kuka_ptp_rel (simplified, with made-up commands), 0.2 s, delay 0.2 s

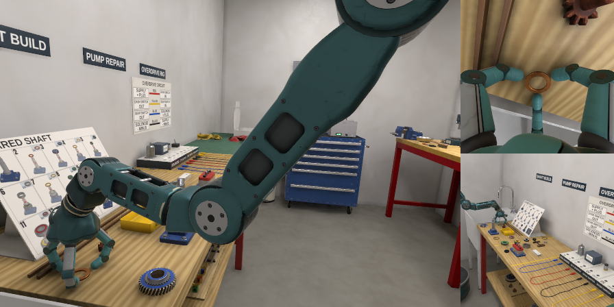R joints -20 28 74 8 -62 168, 566 189 0, 0 0 -100, -86 -51 0, 50, tips 0 -33 138, 29 17 138, -29 17 138. Torso joints 717. Base. Camera -26 355 381, 67 -71 -19, -72 -69 4

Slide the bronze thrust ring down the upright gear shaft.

PTP_REL {A1 -0.08, A2 -0.32, A3 1.32, A4 -0.12, A5 -0.89, A6 0.23}
GRIP(47.3)
SET_thumb({thumb_x 0.0, thumb_y 3.6, thumb_z -2.1})
SET_index({index_x -3.6, index_y -1.8, index_z -1.9})
SET_middle({middle_x 3.6, middle_y -1.7, middle_z -1.9})
